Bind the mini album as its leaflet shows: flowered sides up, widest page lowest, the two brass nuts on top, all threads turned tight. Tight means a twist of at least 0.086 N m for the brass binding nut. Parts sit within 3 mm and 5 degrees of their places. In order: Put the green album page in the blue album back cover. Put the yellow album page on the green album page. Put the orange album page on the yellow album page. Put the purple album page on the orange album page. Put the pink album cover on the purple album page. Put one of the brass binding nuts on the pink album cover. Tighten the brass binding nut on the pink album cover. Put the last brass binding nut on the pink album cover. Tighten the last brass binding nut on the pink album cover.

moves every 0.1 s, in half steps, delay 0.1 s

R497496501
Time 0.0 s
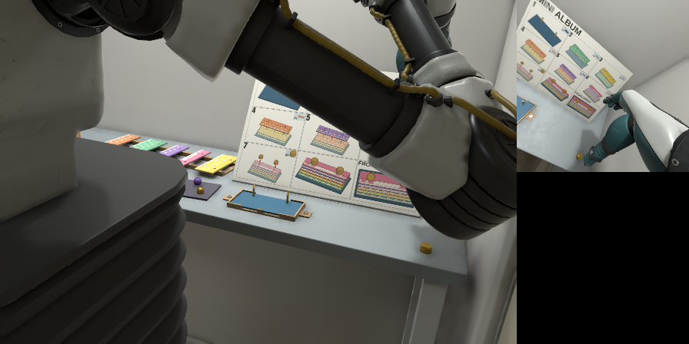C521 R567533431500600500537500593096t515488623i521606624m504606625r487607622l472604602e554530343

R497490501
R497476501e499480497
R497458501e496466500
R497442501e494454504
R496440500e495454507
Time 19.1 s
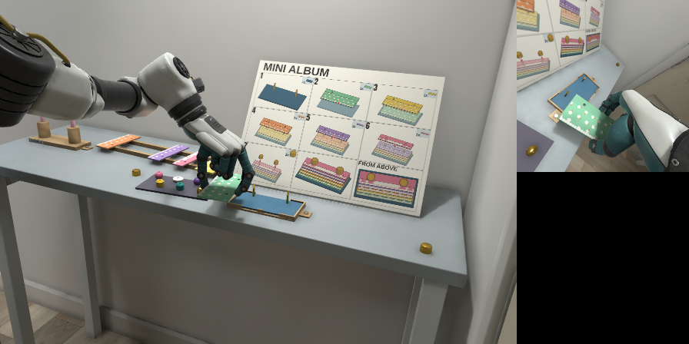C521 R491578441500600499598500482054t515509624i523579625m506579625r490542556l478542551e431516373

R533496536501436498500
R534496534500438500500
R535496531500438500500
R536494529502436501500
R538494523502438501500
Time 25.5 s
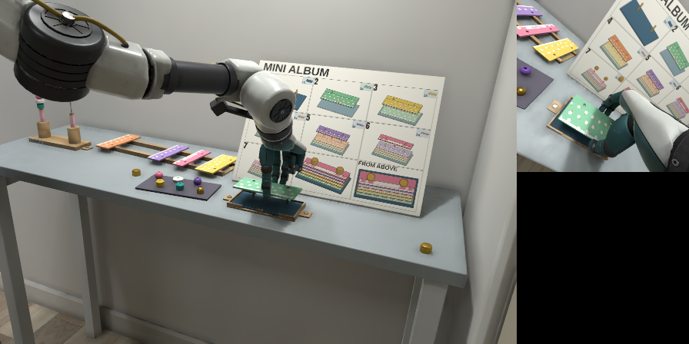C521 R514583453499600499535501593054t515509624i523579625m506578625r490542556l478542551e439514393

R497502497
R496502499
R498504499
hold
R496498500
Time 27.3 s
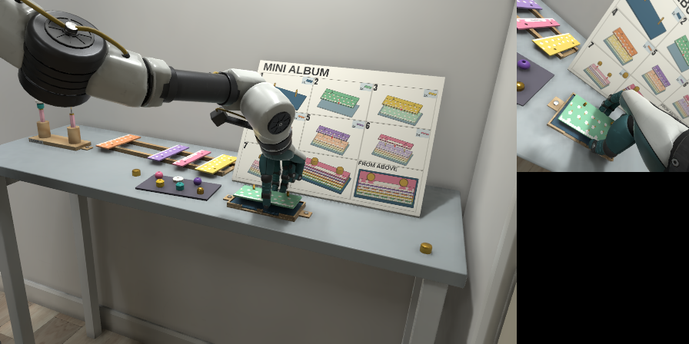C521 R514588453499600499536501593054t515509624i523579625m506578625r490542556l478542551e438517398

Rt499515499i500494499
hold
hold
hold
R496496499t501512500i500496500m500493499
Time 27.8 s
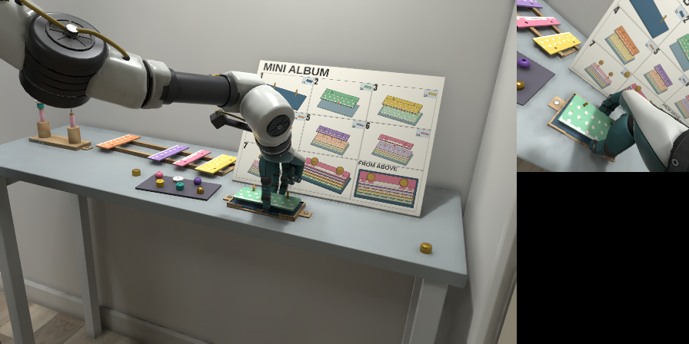C521 R514589453499600499535501593054t514509624i524578625m506578625r490542556l478542551e438517398

Rt500504500i500499500m500498500
Rt500499500i500501500m500501500
Rt500497500i500503500m500503500
Rt500495500i500505500m500505500
Rt500494500i500509500m500509500r500500503l501498502
Rt500498500i500507500m500507500r500499504l501497503
Rt501501500r500498507l501498506
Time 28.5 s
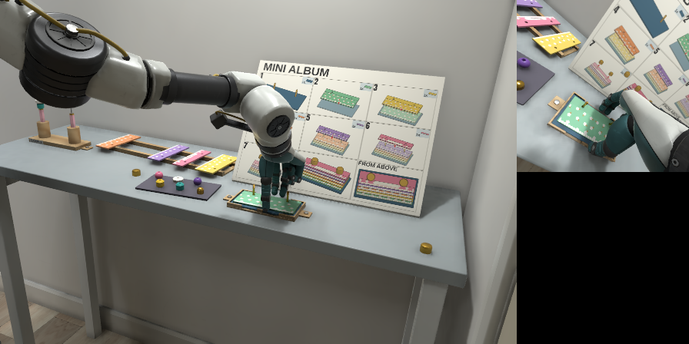C521 R514589453499600499536501593065t514504625i524584625m506584625r490542557l478541552e438517398

Rr500500504l500499505
Rr500500504
Rt500501500r500500502l500500503
Rr500500502
Rr500500502
Rr500499501
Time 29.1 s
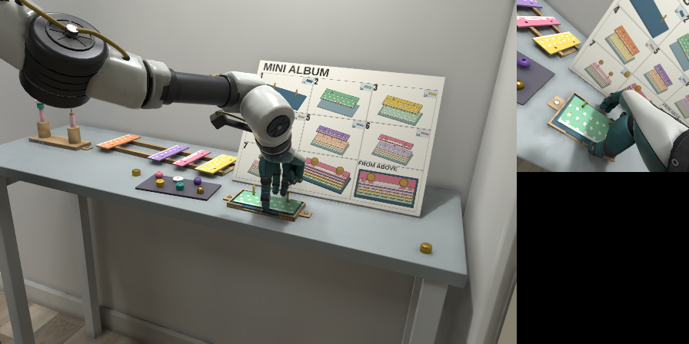C521 R514589453499600499536501593068t515505625i524588625m506588625r490541565l479539559e438517398

R496478499500506500500r500499501
R496452499503514499500
R490434505501526498500
R475438514500534500500
R465448525500540500500
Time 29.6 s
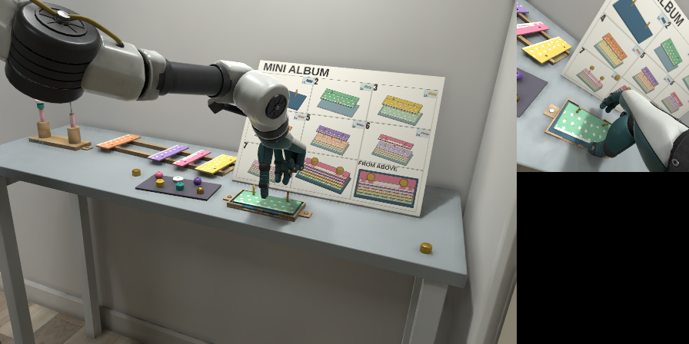C521 R513579454500600499549501587068t515505625i524588625m506588625r490540566l479539560e439512387

R455464534502544501500
R446480546502548501500
R438494551502552501500
R433498556500556500500
R428496560500560500500
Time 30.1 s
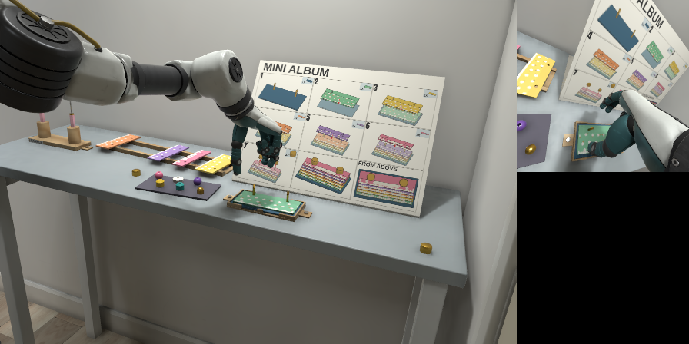C521 R502575463500600500577500564068t515505625i524588625m506588625r490540566l479539560e436515382

R426496564500562500500
R426496564498564499500
R429498567498564499500
R432498570498562499500
R441500576500562500500
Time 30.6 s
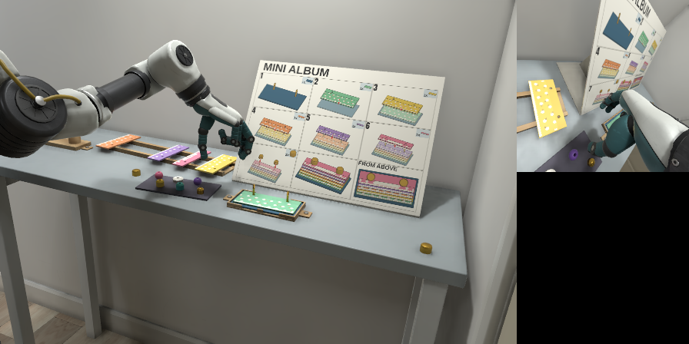C521 R485575478500600501599500517068t515505625i524588625m506588625r490540566l479539560e418539404

R451500582499562502500
R476500585497560501500
R498500583497556501500
R510510568498548499500
R512522547500536500500
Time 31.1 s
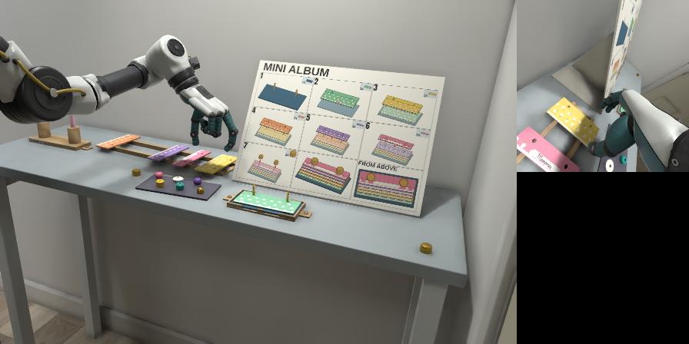C521 R479576500500600500593500463068t515505625i524588625m506588625r490540566l479539560e405535446

R506520524500520500500
hold
hold
hold
hold
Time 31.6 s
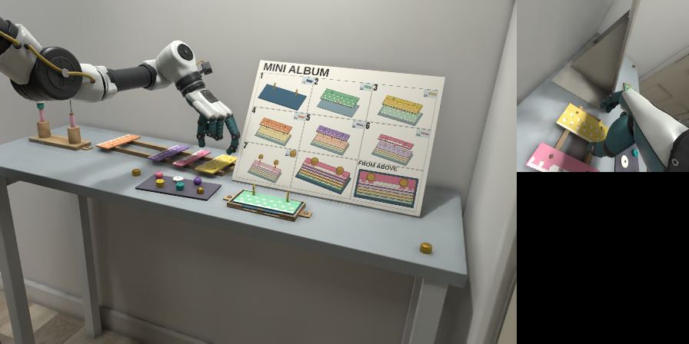C521 R480579503500600500589500455068t515505625i524588625m506588625r490540566l479539560e406531452

hold
hold
R499496497
R499496497
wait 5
R497516503t500502500i500499500m500499500
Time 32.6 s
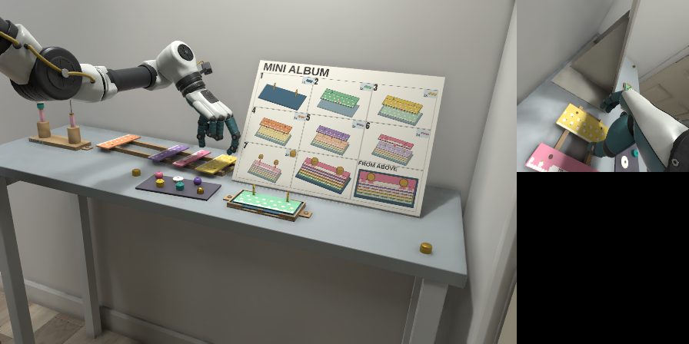C521 R480579503500600500590500455068t515505625i524588625m506588625r490540566l479539560e406531452

R496534505501500498500t500507500i500496500m500497500r500500499l500500499
R496544505t500502500i500499500m500499500r500500501l501500500
R497538501t500507500i500496500m500496500r500500499l500500499
R498530499t500502500i500498500m500498500r500500501l500500501
R497522497t500508500i500495500m500496500r500500498l500500499
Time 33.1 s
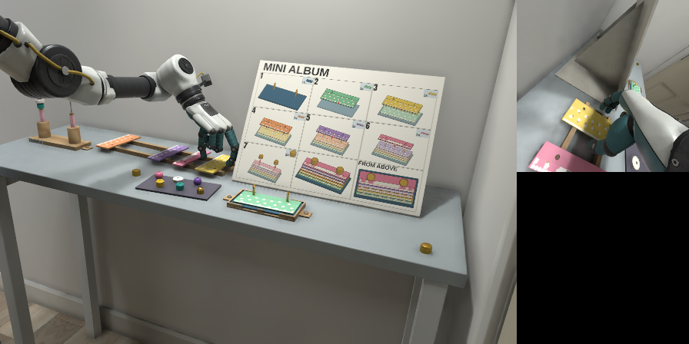C521 R480587504500600500590500455059t515511625i524585625m506585625r490540566l479539559e405530454

Rt500497500i500501500m500501500r500500501l500500501
Ri500501500m500501500
R498496499
hold
hold
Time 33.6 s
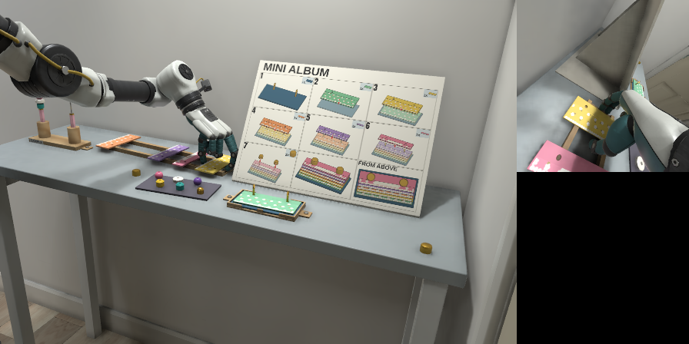C521 R480590504500600500590500455060t515509625i524584625m506585625r490540566l478539560e405530454

Rt500505500i500495500m500495500
hold
Ri500495500m500495500
Rt500504500i500495500m500495500
Rt500504500i500495500m500495500
Rt500499500i500499500m500495500
